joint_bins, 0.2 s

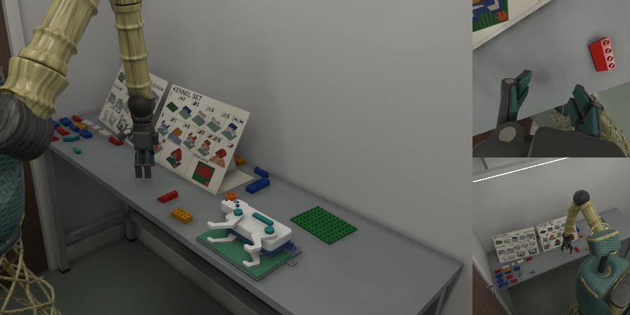R joints 141 2 0 131 -11 -11 73, 545 -228 68, -1 0 -100, -90 -44 1, 79. Torso joints 634. Base. Camera -613 -1055 781, 83 35 -43, 41 -91 3

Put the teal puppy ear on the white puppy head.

128 128 128 128 128 128 128 179 128 111 127 149
